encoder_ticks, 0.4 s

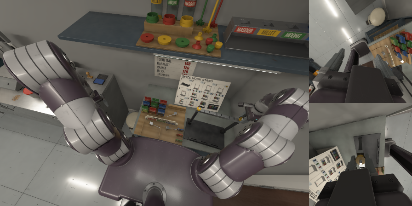R joints 37 45 22 71 0 42 53, 447 -477 287, 1 0 -100, -100 1 -1, 29. L joints 50 3 29 115 0 34 -1, 254 421 392, 0 1 -100, 76 -65 0, 94. Torso joints 970. Base. Camera 9 16 982, 52 13 -85, 24 -97 0
2467,2560,2293,2854,2052,2529,2653,29,2620,2078,2374,3351,2046,2431,2041,94,970,0,0,2048

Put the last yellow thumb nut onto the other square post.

2467,2559,2296,2856,2054,2523,3196,0,2620,2078,2374,3351,2046,2431,2041,94,970,0,0,2048
